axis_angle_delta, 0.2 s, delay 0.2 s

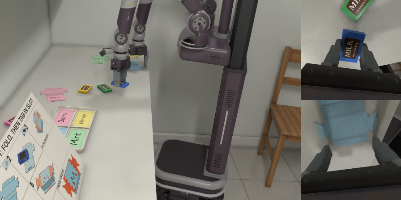R 382 -26 26, 1 1 -100, -82 -57 -1, 94. L 373 298 65, 0 -1 -100, -22 -98 1, 43. Base. Camera -63 1649 712, 18 -87 -46, -97 -24 7

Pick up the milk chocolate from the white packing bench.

right position: 0.1 0.0 -1.1
left position: 0.0 0.0 0.0; gripper: 4.0
base: 0.0 0.0 0.0
